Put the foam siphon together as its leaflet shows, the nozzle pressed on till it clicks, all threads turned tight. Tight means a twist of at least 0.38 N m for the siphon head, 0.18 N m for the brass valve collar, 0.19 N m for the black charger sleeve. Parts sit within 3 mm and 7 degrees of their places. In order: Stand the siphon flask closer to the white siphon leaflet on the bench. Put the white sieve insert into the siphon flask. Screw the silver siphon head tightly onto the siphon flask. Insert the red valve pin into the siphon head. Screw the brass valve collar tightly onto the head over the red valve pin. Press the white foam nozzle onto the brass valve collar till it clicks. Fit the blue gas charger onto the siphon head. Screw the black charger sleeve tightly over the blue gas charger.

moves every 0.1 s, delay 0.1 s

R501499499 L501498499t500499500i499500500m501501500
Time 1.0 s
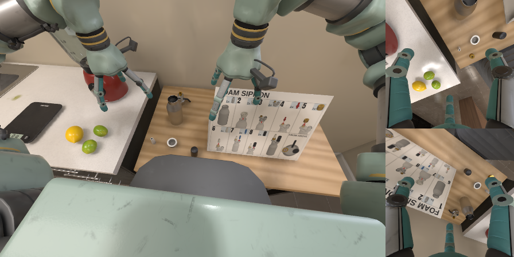C558 R527567319500600500401500511142t500418647i571541647m429541647e594526311 L445576333500600500599500489142t500582647i571459647m429459647e383535305 E507558

L501493498t500491500i492505500m508505500
L501485498t500488500i490506500m510506500
R501499498 L501478498t500489500i490506500m510506500
L501473499t500492500i491505500m509505500
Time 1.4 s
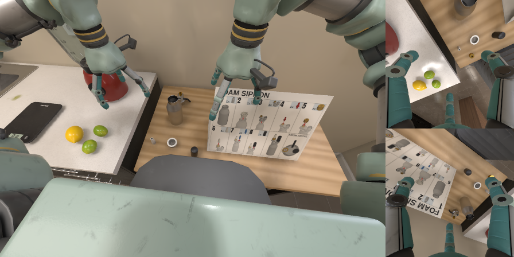C558 R527567319500600500401500511142t500418647i571541647m429541647e594525311 L445573333500600500599500489128t500572647i563464647m437464647e384534305 E507558

L501477499t500494500i490506500m510505500
Lt500495500i490506500m510505500
L501492498t500495500i490505500m510505500
Lt500493500i490506500m510506500
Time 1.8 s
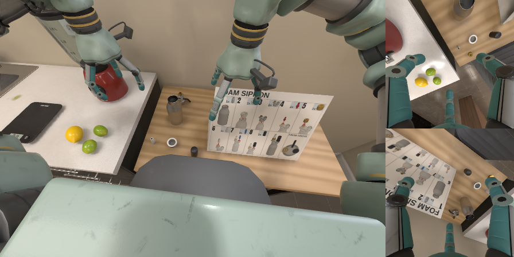C558 R527567319500600500401500511142t500418647i571541647m429541647e594526311 L445567333500600500599500489104t500564647i550471647m450471647e384529304 E507558

Lt500492500i490506500m510506500
Lt500492500i490506500m510506500
Lt500492500i491505500m509505500
Lt500492500i496502500m504503500
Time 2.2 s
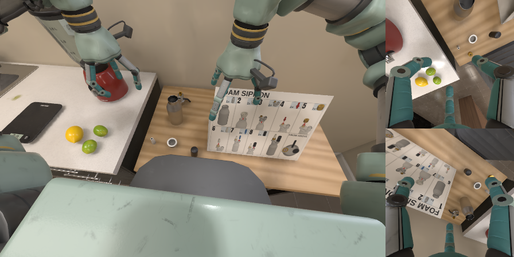C558 R527567319500600500401500511142t500418647i571541647m429541647e594526311 L445567333500600500599500489080t500554647i539478647m461477647e385529304 E507558

Lt500491500i497502500m503502500
L502498498t500489500i498501500
Lt500493499i488507497m512507497
Lt500498500i499501500m501501500
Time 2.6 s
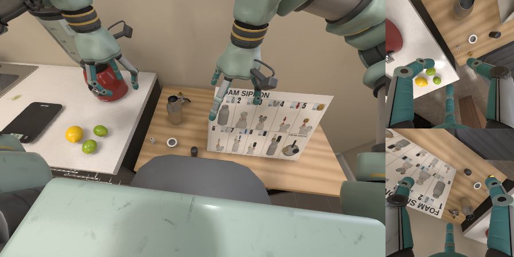C558 R527567319500600500401500511142t500418647i571541647m429541647e594526311 L445567333500600500599500489066t500543647i535480647m465480647e385529304 E507558

L502498498t500498500
Li505497501
hold
hold
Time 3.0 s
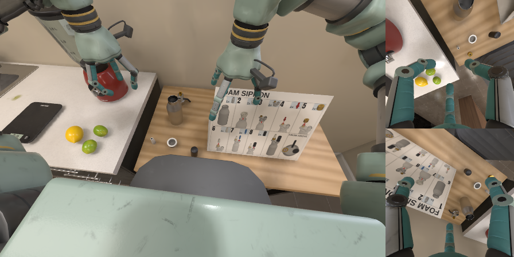C558 R527567319500600500401500511142t500418647i571541647m429541647e594526311 L445567333500600500599500489065t500541647i535480647m465480647e385529305 E507558

B499497496
B495487484
B488474467
B482461451
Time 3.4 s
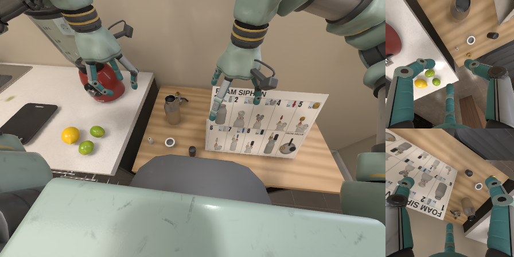C558 R532567317501600499401501514142t500418647i571541647m429541647e602525305 L451568333501600499599499486066t500541647i536479647m465480647e393529306 E507557

B478453440
B476450437
B477454442
B482462452
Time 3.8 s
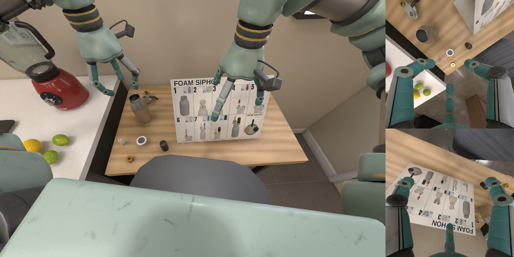C558 R535567313499600500401499515142t500418647i571541647m429541647e599525302 L454565331499600500599501484066t500541647i536479647m465480647e389528305 E507558

B489475468
B495489484
B501493487
B504484475
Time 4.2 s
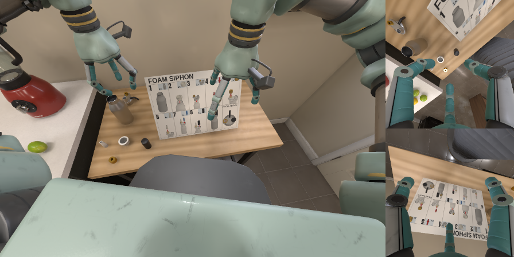C557 R522569319500600500401500512142t500418647i571541647m429541647e589528311 L441569334500600500599500488066t500541647i536479647m465480647e380532307 E507558

B506471457
B507461443
B508457437
B507458440
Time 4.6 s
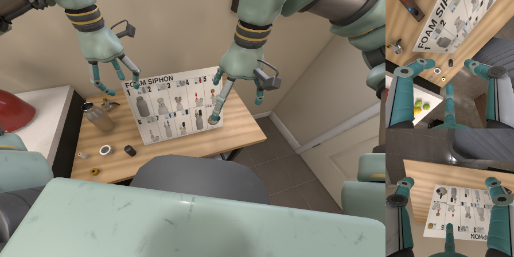C558 R535567316500600500401500515142t500418647i571541647m429541647e599525306 L454566334500600500599500485066t500541647i536479647m465480647e389528305 E507557

B506465449
B504476464
B502489482
hold
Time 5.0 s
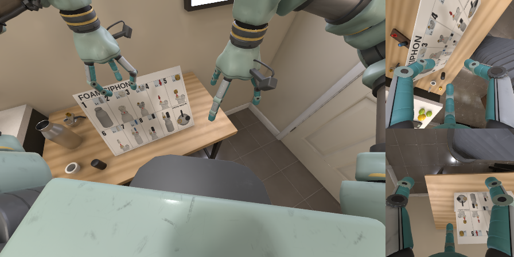C558 R523567317499600500401499512142t500418647i571541647m429541647e588525309 L441566333499600500599501488066t500541647i536479647m465480647e378529304 E507558

hold
hold
hold
hold
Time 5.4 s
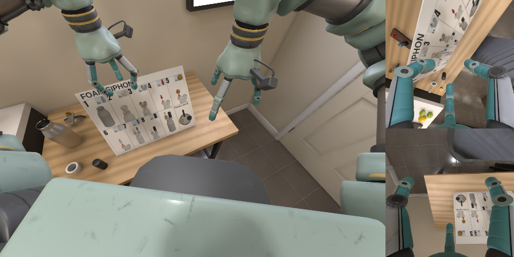C557 R523566321500600500401501511142t500418647i571541647m429541647e592524312 L442566335501600500599499489066t500541647i536479647m465480647e382528307 E507558

hold
hold
hold
hold
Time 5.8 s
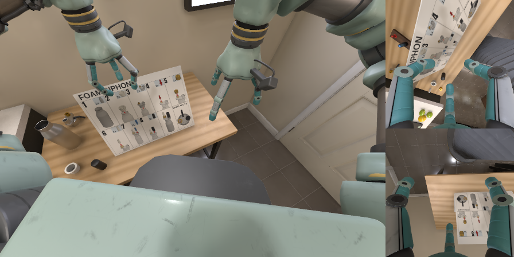C558 R523567318500600500401500511142t500418647i571541647m429541647e590525310 L441566333500600500599500489066t500541647i536479647m465480647e380529305 E507558

hold
hold
hold
hold
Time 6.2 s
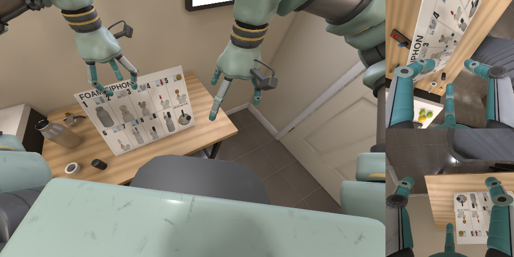C557 R523566320500600500401500511142t500418647i571541647m429541647e590524312 L441566335500600500599500489066t500541647i536479647m465480647e381528307 E507558

E506498
E527489
E557477
E583466
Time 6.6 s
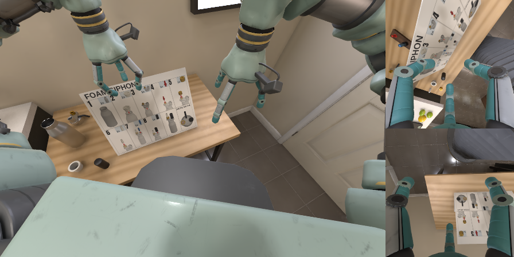C557 R525566319500600500401500514142t500418647i571541647m429541647e592525309 L444566336500600500599500486066t500541647i536479647m465480647e383528310 E512555

E591463
E577469
hold
hold
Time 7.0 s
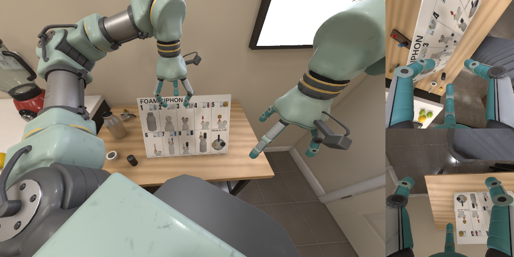C549 R555571303500600500411500546142t500418647i571541647m429541647e615529272 L483570346500600500589500454066t500541647i536479647m465480647e417533341 E530548

hold
hold
hold
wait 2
L498489499
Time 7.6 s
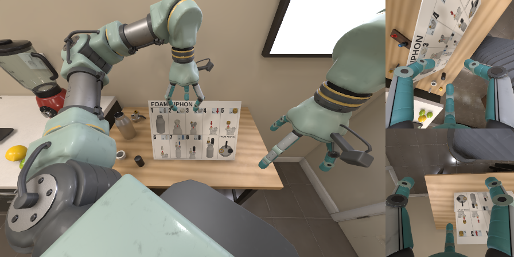C548 R559572297500600500416500554142t500418647i571541647m429541647e616531260 L492572345500600500584500446066t500541647i536479647m465480647e425534346 E533547

L493480501
L483473504
L471473508
L455478513
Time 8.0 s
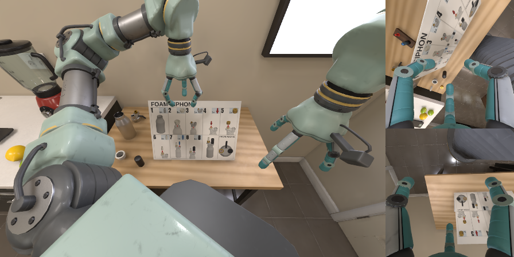C548 R559572296500600500416500554142t500418647i571541647m429541647e616531259 L488565347500600500584500446066t500541647i536479647m465480647e422530344 E533547

L441484518
L431493522
L426501524
L424508524
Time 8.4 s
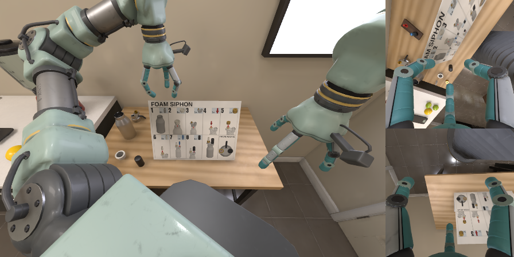C548 R559572297500600500416500554142t500418647i571541647m429541647e616531260 L468562354500600500584499446066t500541647i536479647m465480647e406531335 E533547

L424514524
L426520523
L428526523
L429531522
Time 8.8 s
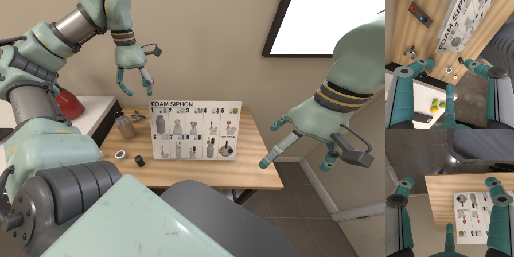C548 R560572297500600500416500554142t500418647i571541647m429541647e617531259 L444568362501600500584499447066t500541647i536479647m465480647e392539325 E533547

L430535522
L431537521
L432538521
L437539519
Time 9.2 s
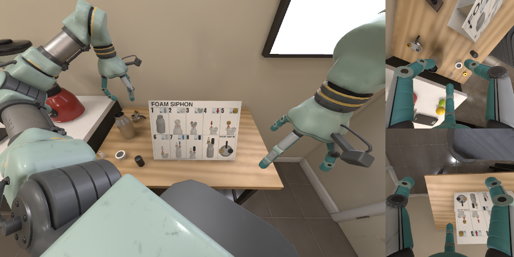C548 R560572297500600500416500554142t500418647i571541647m429541647e617531259 L422580369501600499584499447066t500541647i536479647m465480647e383550318 E533547

L445540516
L457540512
L468538509
L481533505
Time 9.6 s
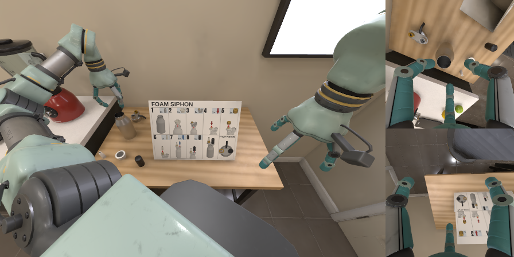C548 R560572297500600500416500554142t500418647i571541647m429541647e617531259 L408592374501600499584499446066t500541647i536479647m465480647e381555314 E533547

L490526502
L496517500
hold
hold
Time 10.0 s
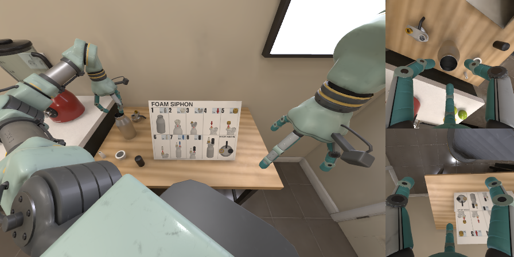C548 R560572297500600500416500554142t500418647i571541647m429541647e617531259 L404600375500600499584500446066t500541647i536479647m465480647e379558312 E533547

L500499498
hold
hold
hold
